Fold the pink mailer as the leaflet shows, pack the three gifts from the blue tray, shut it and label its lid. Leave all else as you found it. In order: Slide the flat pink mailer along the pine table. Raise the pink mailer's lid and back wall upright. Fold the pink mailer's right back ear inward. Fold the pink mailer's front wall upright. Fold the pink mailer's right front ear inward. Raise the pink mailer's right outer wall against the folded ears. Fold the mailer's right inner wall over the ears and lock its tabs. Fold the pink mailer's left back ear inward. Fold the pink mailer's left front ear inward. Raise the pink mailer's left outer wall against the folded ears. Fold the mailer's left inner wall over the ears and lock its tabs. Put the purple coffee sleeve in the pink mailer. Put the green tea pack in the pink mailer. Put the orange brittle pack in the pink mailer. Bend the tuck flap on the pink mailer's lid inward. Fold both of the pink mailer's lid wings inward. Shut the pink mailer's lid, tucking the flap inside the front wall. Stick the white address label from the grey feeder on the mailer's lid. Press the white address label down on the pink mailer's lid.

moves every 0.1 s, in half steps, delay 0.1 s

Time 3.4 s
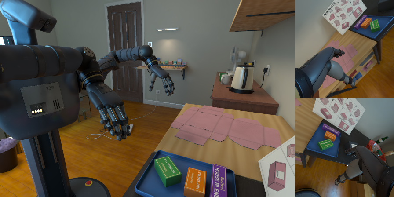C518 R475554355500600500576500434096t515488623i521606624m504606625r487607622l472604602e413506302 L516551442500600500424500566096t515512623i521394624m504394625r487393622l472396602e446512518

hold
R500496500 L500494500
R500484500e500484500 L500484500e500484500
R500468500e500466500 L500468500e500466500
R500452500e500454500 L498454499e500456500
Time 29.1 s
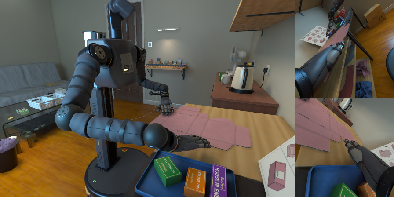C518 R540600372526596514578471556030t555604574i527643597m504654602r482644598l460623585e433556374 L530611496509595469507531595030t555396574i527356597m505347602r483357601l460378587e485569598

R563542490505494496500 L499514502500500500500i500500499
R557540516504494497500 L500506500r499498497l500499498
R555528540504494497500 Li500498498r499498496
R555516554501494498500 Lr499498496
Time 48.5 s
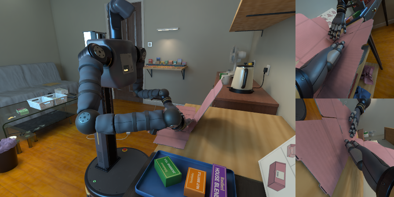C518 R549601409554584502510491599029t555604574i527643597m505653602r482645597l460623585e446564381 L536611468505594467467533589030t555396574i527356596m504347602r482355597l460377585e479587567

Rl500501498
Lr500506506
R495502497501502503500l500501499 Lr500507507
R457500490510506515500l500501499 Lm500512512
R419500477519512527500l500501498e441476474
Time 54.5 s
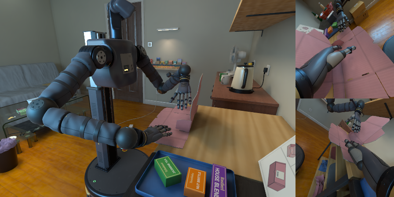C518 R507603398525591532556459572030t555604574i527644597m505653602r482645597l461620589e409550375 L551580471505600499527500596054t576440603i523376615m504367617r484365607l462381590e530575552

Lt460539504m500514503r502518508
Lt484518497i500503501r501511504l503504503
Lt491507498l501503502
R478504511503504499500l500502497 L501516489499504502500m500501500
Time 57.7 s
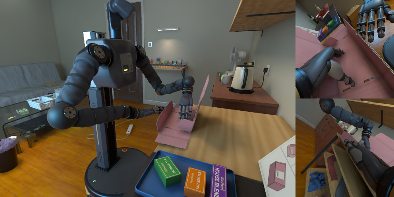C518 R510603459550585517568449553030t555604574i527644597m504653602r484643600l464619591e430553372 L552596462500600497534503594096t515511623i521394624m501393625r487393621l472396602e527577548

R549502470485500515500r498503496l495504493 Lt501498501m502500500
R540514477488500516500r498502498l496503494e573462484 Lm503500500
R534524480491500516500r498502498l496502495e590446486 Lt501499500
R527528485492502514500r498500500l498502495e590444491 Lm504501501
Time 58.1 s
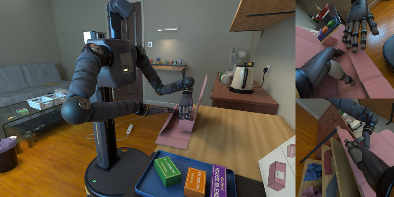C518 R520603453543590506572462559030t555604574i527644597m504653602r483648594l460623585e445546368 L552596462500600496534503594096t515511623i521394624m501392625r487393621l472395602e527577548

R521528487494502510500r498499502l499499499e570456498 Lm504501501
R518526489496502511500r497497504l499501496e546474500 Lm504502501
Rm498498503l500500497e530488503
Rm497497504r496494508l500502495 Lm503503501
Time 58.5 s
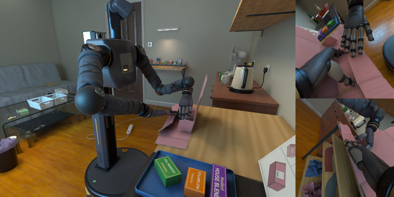C518 R522605451540592503572467561032t555604574i527644597m506657597r484651589l458624583e456537367 L552597462501600497534503594096t514513622i521394624m503392625r488393621l472395602e527577548

Rm497496505r496493509l500501495 Lt503497501
Rm496495507r495492510l501501497 Lm502504501
Rm496494507r495491511l502498504 Lt504497501
Rm496493509r495489513l502497507 Lt504496501
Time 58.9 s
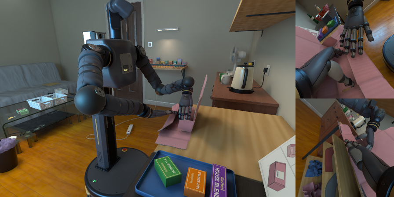C518 R522606451540591504571466562032t555604574i527644597m506658596r484651589l458626578e456538367 L552597462501600497534503594096t514513622i521394624m505392625r488393621l472395602e527577548

Rm496491510r496488514 Lm501505502
Rr496488514 Lt505495502
Rm497491510r496487514
Rm497491510r496489512l500499502 Lt505494502m500506502
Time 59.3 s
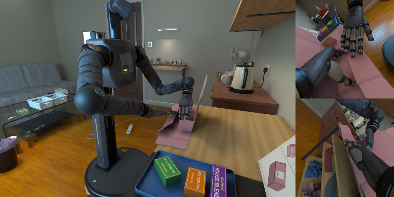C518 R522605451541591504571466562031t555604574i527644597m505656599r483649592l460624584e456537367 L552596462501600496534503594096t514513622i521394624m505392625r488393621l472395602e527577548

Rm497491510r496488512
Rm497491510r496488512
R512522491m497490510r496488512 Lt506494501m500507501
Rm497490510r496486515l501499501 Lt506495501
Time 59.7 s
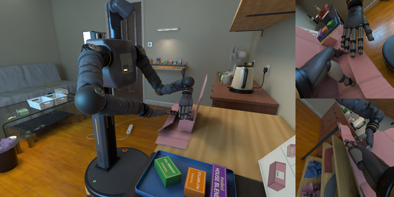C518 R522605452541591504570465562030t555604574i527644597m504655601r482648593l460623585e456538367 L552596462501600496534503594096t514512623i521394624m505392625r488393621l472395602e527577548

Rr497485515 Lt506496501
Rl501500500 Lm500508502
Rm497491510
Lt506497501m499509502
Rr496486514l499500500 Lm499510502
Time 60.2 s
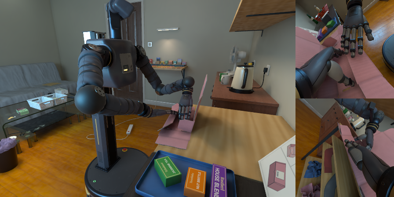C518 R523605452542591504570465562030t555604574i527644597m504654602r482647595l461623585e456537366 L552596462501600497535503594096t514512623i521394624m505391625r488393621l472395602e527577548

Rm497492509r497485515 Lt507496501
Rm497492508 Lt507496501
Rm497491509r497484516l500500499 Lm500510501
Rm497490509
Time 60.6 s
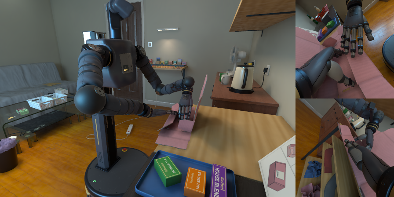C518 R523605452542591504570465562030t555604574i527644597m504653602r482647595l460623585e456537366 L552596462501600496535503594096t514512622i521394624m504392625r488393621l472395602e527577548

Rm497492507
Rr497486513 Lm499510502
Rm498493506
Rm498494505l500500501
Rm498494505r498487512 Lt507497501
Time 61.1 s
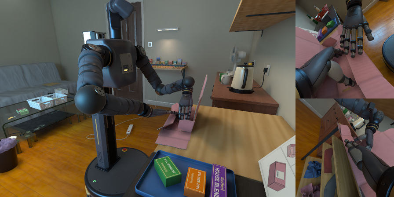C518 R523604452542591504570465562029t555604574i527644597m504651605r481645598l460623584e456537366 L552596462501600496535503594096t515512623i521394624m504394625r488393621l472395602e527577548

Rm498495504 Lm500509502
Rm498496503
Rm498497501l500500499
Rm498498500r499487512
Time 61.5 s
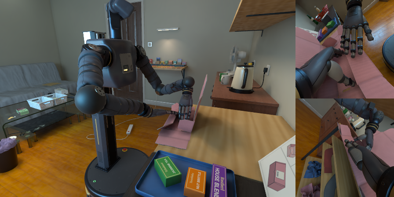C518 R523605452541591504570465562029t555604574i527644597m504652604r482645598l460623585e456537366 L552596462500600496535504594096t515512622i521394624m504394625r488393621l472395602e527577548

Rm498498500l500500499 Lt507496501
Rm498496502 Lm499508502
Rm498499500r498484515 Lm499507502
Rm498500499l500500501
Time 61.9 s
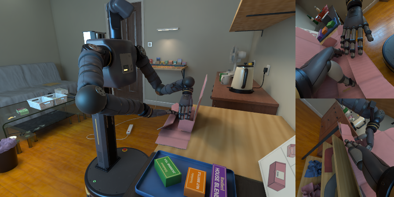C518 R523605451541591503571466562030t555604574i527644597m504654600r483647595l460623585e457537367 L552596462500600496535504594096t515513622i521394624m504394625r488393621l472395602e527577548

Rm498497504r498482516 Lt506496500
Rm498496505 Lt505496500m499507501
Rm498496506 Lt507497500
Rr497482516 Lt503496501
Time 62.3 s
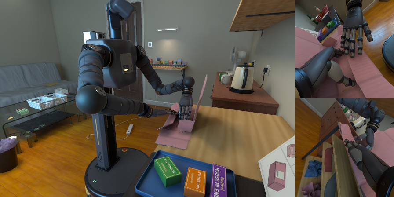C518 R523605451541591503571466562030t555604574i527644597m504654600r483647595l460623585e457537367 L552596462500600496535504594096t516512622i521394624m504394626r488393621l472395602e527577548

Rm499499502r497482516
Rm499497503r497482516
Rm499497504r497481517 Lt506496501
Lt504495501
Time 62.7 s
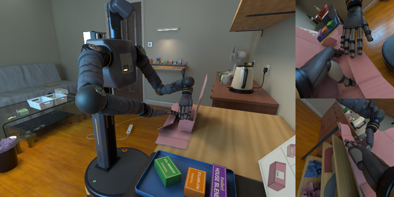C518 R523605452541591503571466562030t555604574i527644597m504654601r483646595l460623586e457537367 L552596462500600497535503594096t515512622i521394624m504394625r488393621l472395602e527577548

hold
Rm499495505
Rr497481517
Rm499495505r497480518
Rm499495506 Lm500507502
hold
Rm499495506r497480518
Rm500496505
Lm500507501
hold
R509524491498508515500
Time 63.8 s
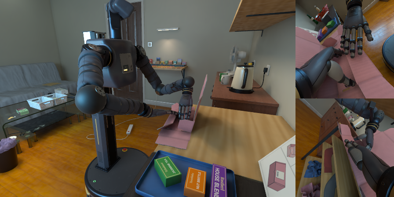C518 R523605452541591504570466562030t555604574i527644597m504653602r482645597l460623586e456537367 L552596462500600497535503594096t515512622i521394624m504394625r488393621l472395602e527577548

Rm500497504
hold
Rm499495505
Rm499493507r497480517
Rm499494506
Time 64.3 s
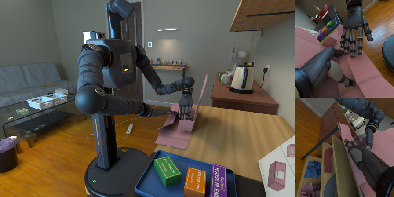C518 R523605452541591504571465562030t555604574i527644597m504653603r482645597l460623586e456537367 L552596462500600497535503594096t515512622i521394624m504394625r488393621l472395602e527577548

Rm499497503
Rm499498502
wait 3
Rm500498502
Rr497480516
hold
hold
Lm500507502
hold
Rr497479517
hold
hold
Rm499498502r497479518
Rr497478518
hold
Rr497479518
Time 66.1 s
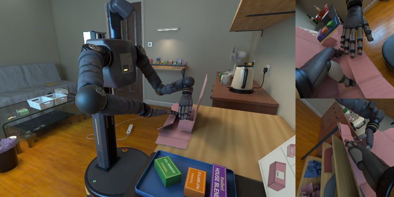C518 R523605452541591503571466562030t555604574i527644597m504653602r482645597l460623586e457537367 L552596462500600496535503594096t515512622i521394624m504394625r488393621l472395602e527577548

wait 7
Rm500498503r497478518
hold
Rr497478519
Rm500498502
Rm499499501
Rr497478518
Rm499498502r497479518
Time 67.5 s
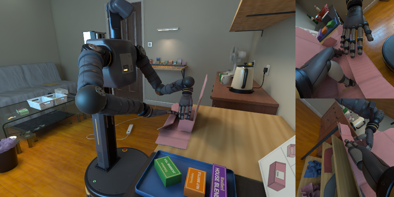C518 R523605452541591503571466562030t555604574i527644597m504653602r482645597l460623586e456537367 L552596462500600496535503594096t515512622i521394624m504394625r488393621l472395602e527577548

hold
Rm500498502 Lm500507501
hold
Rr497479517
hold
hold
Rr497478518
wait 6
Rm499499502
hold
hold
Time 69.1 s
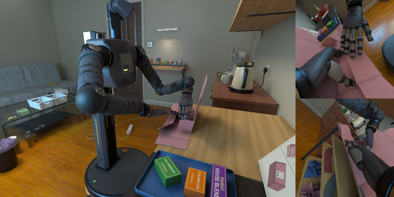C518 R523605452541591503571466562030t555604574i527644597m504654602r482645597l460623586e457537367 L552596462500600497535503594096t515512622i521394624m504394625r488393621l472395602e527577548

Rm499496504
Rm499495505
Rm499496503
Rm499499500
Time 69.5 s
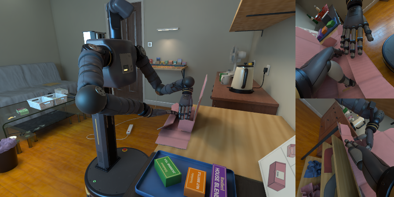C518 R523605452541591503571466562030t555604574i527644597m504653602r482645597l460623586e457537367 L552596462500600497535503594096t515512622i521394624m504394625r488393621l472395602e527577548

hold
Rm499498502
Rm499499501 Lm500507502
hold
Rm499499502
hold
Rm500497503
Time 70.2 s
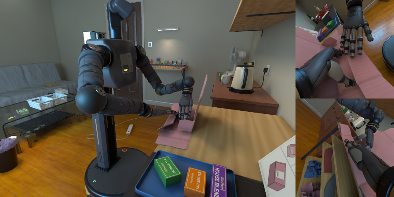C518 R523605452541591503571466562030t555604574i527644597m504654601r482645597l460623586e457537367 L552596462500600496535503594096t515512622i521394624m504394625r488393621l472395602e527577548

Rm500498502
hold
Rm499498503
hold
hold
hold
Rm500498502
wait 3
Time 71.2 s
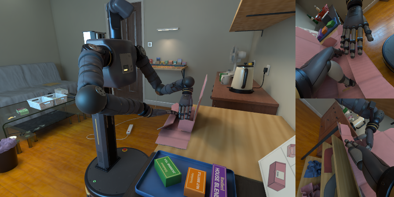C518 R523605452541591503571466562030t555604574i527644597m504653602r482645597l460623586e457537367 L552596462500600497535503594096t515512622i521394624m504394625r488393621l472395602e527577548

Rm499498502 Lm500508501
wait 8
Rm499498503 Lm500508502
Rr497478519
hold
hold
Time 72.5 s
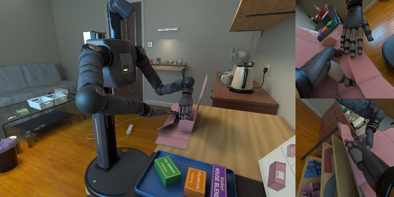C518 R523605452541591503571466562030t555604574i527644597m504654602r482645597l460623586e457537367 L552596462500600497535503594096t515512622i521394624m504394625r488393621l472395602e527577548

Rr497479518
Rr497478518
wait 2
Rm500497502r496479517
hold
Rm500499501
R509526489m499498502r497479517
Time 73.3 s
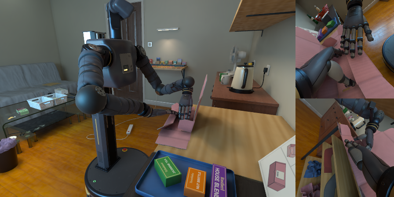C518 R523605452541591503571466562030t555604574i527644597m504653602r482645597l460623586e457537367 L552596462500600497535503594096t515512622i521394624m504394625r488393621l472395602e527577548

hold
Rm499498502 Lm500507502
Rm499498503
Rm500497503
Rm500498503
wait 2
R499502490505500512500m499498502
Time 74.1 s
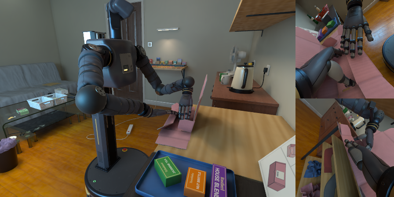C518 R523605452541591503571466562030t555604574i527644597m505654602r482645597l460623586e457537367 L552596462500600496535503594096t515512622i521394624m504394626r488393621l472395602e527577548

R488482489511492509500e489460482 Lm500507501
R476480498522484510500m500500499e483456481
R461488508529478514500m500502498r498486510e474468485
R447500514528474520500r499492505e472478489
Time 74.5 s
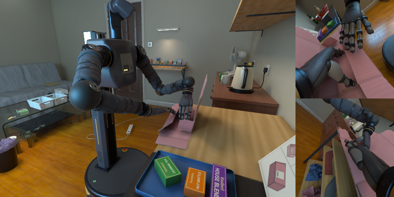C518 R520601451540591514566461564029t555604574i527644597m504652604r480630611l460623586e452532364 L552596462500600497535503594096t516512622i521394624m505394625r488393621l472395602e527577548

R441510511522472522500r499498501e475482491
R445520497513474521500r499503498
R446524477504480518500r503513491 Lt502495501
R449514444498490508500r504515489
